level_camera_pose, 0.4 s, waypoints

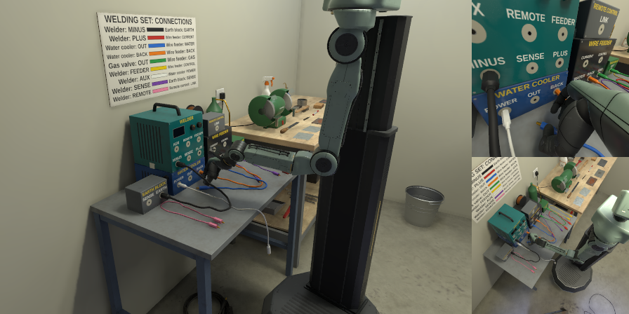R -146 640 1320, -52 85 -9, -17 0 98, 15, tips 22 32 129, 23 80 130, 8 52 89, -13 48 79. Base. Camera 1480, 0 37 93, 100 0 0
R464660580448585491483500598015t500500500i500500500m500500500r500500500 B500500500

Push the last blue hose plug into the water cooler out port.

R464662580448585491483500598016i500501500
